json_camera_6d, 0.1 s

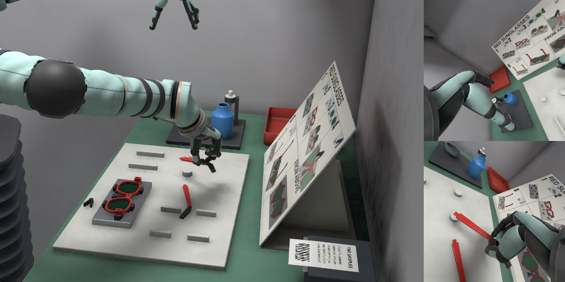R -12 52 1270, -3 91 41, 75 -25 61, 0, tips 15 29 90, 16 46 92, 6 38 54. L -89 -272 1358, -3 91 42, -98 6 -19, 81, tips 13 10 103, 18 -89 104, 3 -90 105. Base. Camera 1472, 3 -91 -41
{"right": {"position": [-0.012, 0.052, 1.270], "rotation": [-0.656, -0.327, 0.680, 0.754, -0.254, 0.606], "gripper": 0.000, "thumb": [0.015, 0.029, 0.090], "index": [0.016, 0.046, 0.092], "middle": [0.006, 0.038, 0.054]}, "left": {"position": [-0.089, -0.272, 1.358], "rotation": [0.198, 0.413, -0.889, -0.980, 0.057, -0.191], "gripper": 0.081, "thumb": [0.013, 0.010, 0.103], "index": [0.018, -0.089, 0.104], "middle": [0.003, -0.090, 0.105]}, "base": [0.000, 0.000, 0.000]}

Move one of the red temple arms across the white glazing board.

{"right": {"position": [-0.012, 0.062, 1.241], "rotation": [-0.530, -0.364, 0.766, 0.847, -0.199, 0.492], "gripper": 0.000, "thumb": [0.015, 0.034, 0.088], "index": [0.017, 0.042, 0.090], "middle": [0.006, 0.038, 0.054]}, "left": {"position": [-0.089, -0.272, 1.358], "rotation": [0.198, 0.413, -0.889, -0.980, 0.057, -0.192], "gripper": 0.081, "thumb": [0.013, 0.010, 0.103], "index": [0.018, -0.089, 0.104], "middle": [0.003, -0.090, 0.105]}, "base": [0.000, 0.000, 0.000]}
